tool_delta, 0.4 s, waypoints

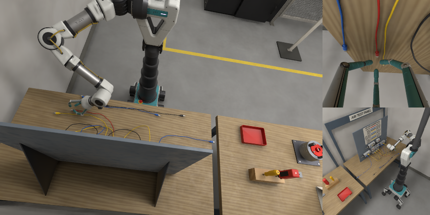R -419 1107 513, -72 68 9, -42 -32 -85, 25, tips 0 -19 200, 17 10 200, -16 10 199. Base. Camera 1964, 12 89 44, 99 -13 0

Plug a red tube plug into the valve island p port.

R508499515497502497487t500507498i491495497m508495497
